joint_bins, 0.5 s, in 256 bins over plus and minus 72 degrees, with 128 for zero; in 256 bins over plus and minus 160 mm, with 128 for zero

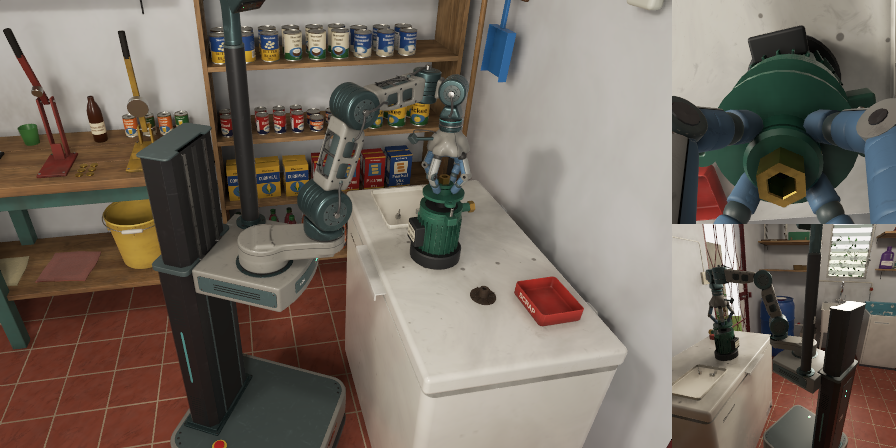R joints -26 -23 11 84 50 84 -65, 493 274 245, 4 -7 -100, 45 89 -5, 46, tips 0 -33 156, 33 0 158, 0 32 156, -33 0 157. Torso joints 581. Base. Camera 589 -1018 927, -25 80 -54, 95 31 1

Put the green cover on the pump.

132 124 126 131 118 127 130 50 128 128 128 128 128 128 128 128 128 128 128 128 128 128 128 128
